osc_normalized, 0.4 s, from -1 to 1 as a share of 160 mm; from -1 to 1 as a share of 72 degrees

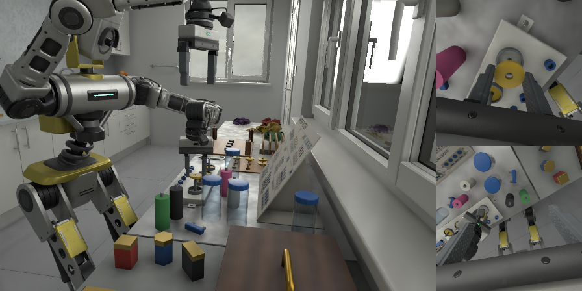R 491 -29 400, 0 0 -100, 0 -100 0, 110. L 382 129 91, 0 1 -100, -82 -58 0, 42. Base. Camera 895 -660 420, -46 85 -24, 87 49 3

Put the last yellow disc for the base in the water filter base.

[0.000, 0.000, 0.000, 0.000, 0.000, 0.000, -1.00, -0.007, 0.003, -0.159, -0.004, 0.002, -0.001, 0.42, 0.000, 0.000, 0.000]
